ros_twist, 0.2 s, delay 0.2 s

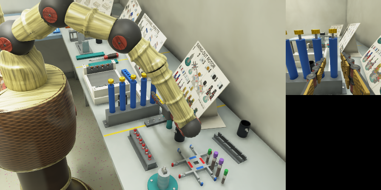R 575 -104 165, 0 99 -12, 100 0 1, 41. Base. Camera 121 -1006 886, 31 75 -59, 93 -36 3

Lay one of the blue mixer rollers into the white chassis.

twist: {linear: {x: 0.001, y: 0.096, z: -0.006}, angular: {x: -0.05, y: 0.02, z: 0.00}}
gripper: {position: 0.041}
cmd_vel: {linear: {x: 0.000, y: 0.000}, angular: {z: 0.00}}
